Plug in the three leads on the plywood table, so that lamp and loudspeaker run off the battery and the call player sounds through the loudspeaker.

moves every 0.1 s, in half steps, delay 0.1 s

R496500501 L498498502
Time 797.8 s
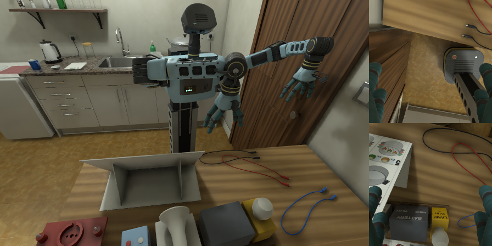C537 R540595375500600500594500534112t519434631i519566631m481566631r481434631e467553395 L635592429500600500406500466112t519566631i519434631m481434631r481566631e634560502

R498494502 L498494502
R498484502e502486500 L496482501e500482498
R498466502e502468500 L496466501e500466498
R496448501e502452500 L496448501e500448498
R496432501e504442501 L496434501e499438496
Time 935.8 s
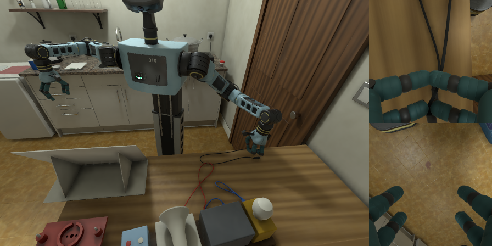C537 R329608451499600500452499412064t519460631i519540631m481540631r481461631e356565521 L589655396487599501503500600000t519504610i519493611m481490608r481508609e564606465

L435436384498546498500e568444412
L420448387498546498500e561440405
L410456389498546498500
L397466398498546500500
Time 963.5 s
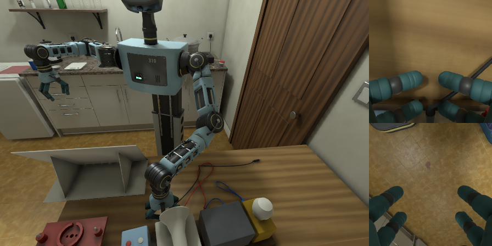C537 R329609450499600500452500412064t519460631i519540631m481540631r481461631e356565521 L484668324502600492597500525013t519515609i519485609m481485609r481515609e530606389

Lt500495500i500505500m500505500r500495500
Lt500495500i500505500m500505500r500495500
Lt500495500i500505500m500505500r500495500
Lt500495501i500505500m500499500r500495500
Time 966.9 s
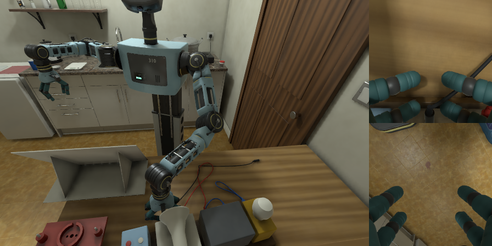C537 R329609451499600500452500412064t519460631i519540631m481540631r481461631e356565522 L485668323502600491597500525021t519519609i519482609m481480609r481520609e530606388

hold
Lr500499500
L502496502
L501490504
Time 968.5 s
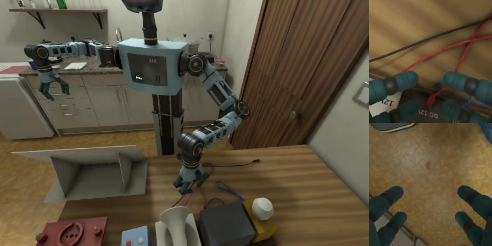C537 R329609450499600500452500412064t519460631i519540631m481540631r481461631e356565521 L514650343506599490578501563024t519520609i519480609m481480609r481520609e560601403

L619490576500454498500
L602494566501460496500
L589496558502466498500
L576498550502470498500e548396537
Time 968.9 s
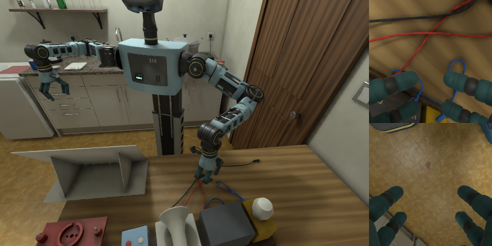C537 R329608450499600500452500412064t519460631i519540631m481540631r481461631e356565521 L532648354509599491560501580024t519520609i519480609m481480609r481520609e576589415

L570498548502472498500e534442551
L568498547500472498500e519504573
L574498550500470498500e510544596
L591500558501466496500e501558613
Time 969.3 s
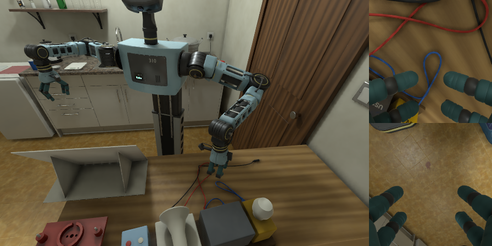C537 R329609450499600500452500412064t519460631i519540631m481540631r481461631e356565521 L542648361510599493547501588024t519520609i519480609m481480609r481520609e582578423

L610500569501460496500e492556624
L623500577501454494500e481556631
L628500581501450494500e467558629
L630502584501450494500
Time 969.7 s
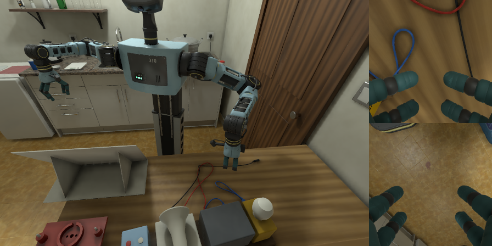C537 R329608450499600500452500412064t519460631i519540631m481540631r481461631e356565521 L558648371512599495528501596024t519520609i519480609m481480609r481520609e581587441

L628504583501450494500e458540603
L628504583503450494500e454540587
L624504583503450494500e456532571
L615506578503454494500
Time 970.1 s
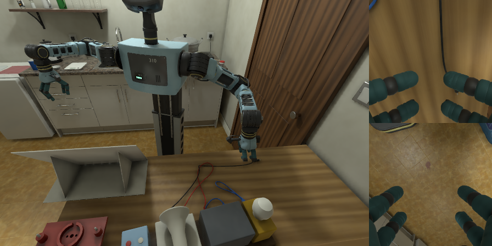C537 R329608451499600500452500412064t519460631i519540631m481540631r481461631e356565521 L578648383515599499502501600024t519520609i519480609m481480609r481520609e575594458

L602506570503458494500
L580506555503468496500
L559504540502476498500
L535504525502484498500
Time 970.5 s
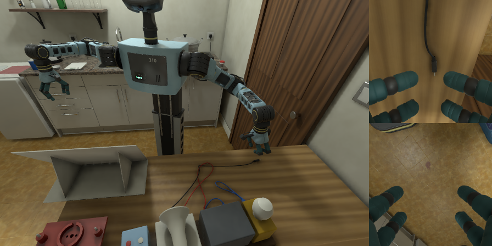C537 R329608451499600500452499412064t519460631i519540631m481540631r481461631e356564521 L593648393516599503481500598024t519520609i519480609m481480609r481520609e571597466

L519502513
L507502505500496498500
hold
hold
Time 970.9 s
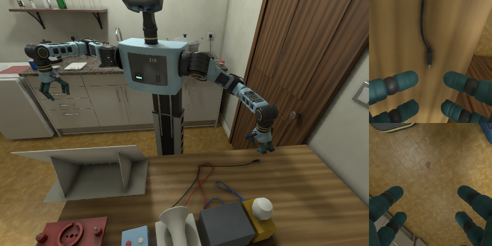C537 R329608451499600500452500412064t519460631i519540631m481540631r481461631e356564521 L597649396517599504476500597024t519520609i519480609m481480609r481520609e570597467

hold
hold
hold
L498500498
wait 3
L496512497499500506500t500497500i500503500m500503500r500497500
L492526497499500510500t500498499i500503498m500503498r500497498
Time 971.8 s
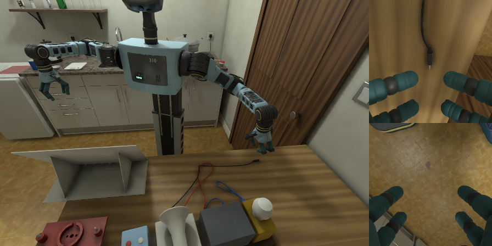C537 R329608451499600500452499412064t519460631i519540631m481540631r481461631e356564521 L597649396517598504476500597024t519520609i519480609m481480609r481519609e570597467

L487548494495500520500t500493496i500510494m500510494r500490494
L481568493492500529500t500498499i500504498m500504498r500496498
L477586493491500535500t500494497i500509495m500509495r500491495
L475594493491500537500t500502503i500497504m500497504r500504504
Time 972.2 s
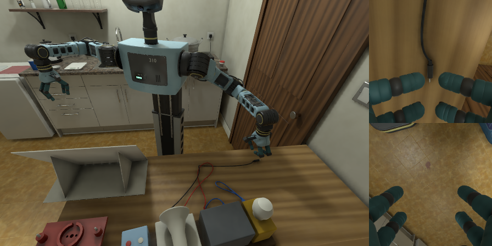C537 R329608451499600500452499412064t519460631i519540631m481540631r481461631e356564521 L594656395506600502476500597012t519515607i519487606m481486606r481513606e569599467

L479592493492500531500
L484582496493500523500t500503503i500494504m500495504r500506504
L490566497
L494548499
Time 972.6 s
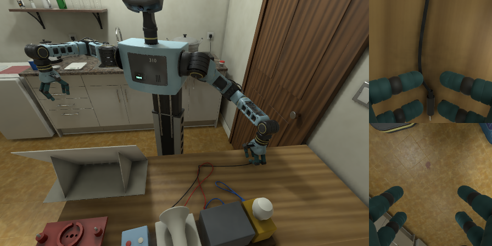C537 R329608451499600500452499412064t519460631i519540631m481540631r481461631e356564521 L591670394490599498476499597016t519517609i519484609m481484609r481516609e566604464

L498532502
L498520500
hold
hold
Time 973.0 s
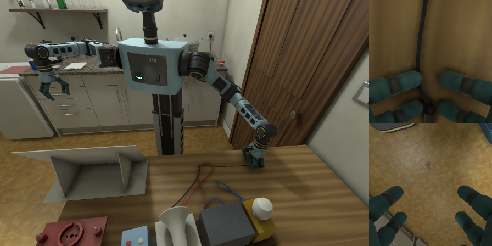C537 R329608451499600500452499412064t519460631i519540631m481540631r481461631e356564521 L590675393488599497476500597017t519517609i519483609m481484608r481516608e565606463

L500506500
hold
Lm500499502r500501502
hold
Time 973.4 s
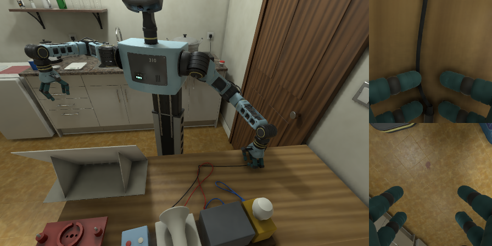C537 R329609451499600500452499412064t519460631i519540631m481540631r481461631e356564521 L590675393489599497476500597017t519517609i519483609m481484608r481516608e565606463

Lt500495500i500505500m500504502r500496502
Lm500504501r500496501
Lt500495500i500505500m500504501r500496501
Lt500495500i500505500m500504501r500496501
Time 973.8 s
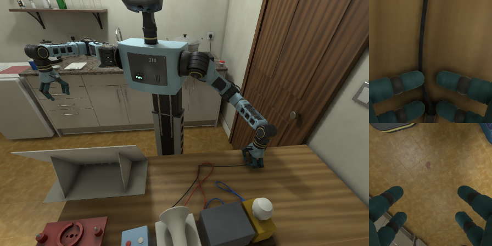C537 R329609451499600500452499412064t519460631i519540631m481540631r481461631e356564521 L590675393489599497476500597010t519513609i519487609m481487608r481513608e565606463

Lt500495500i500505500m500504501r500496501
Lt500495500i500505500m500504501r500496501
Lt500495500i500505500m500504501r500496501
Lt500495500i500505500m500499501r500502501
